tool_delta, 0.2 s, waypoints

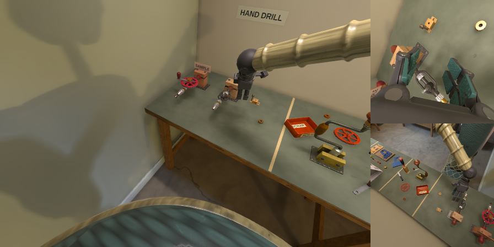R 289 460 651, 25 86 45, -22 50 -84, 60. Base. Camera 1389, 0 73 68, 100 0 0

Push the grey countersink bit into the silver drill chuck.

R520471526487496487499 B500500500
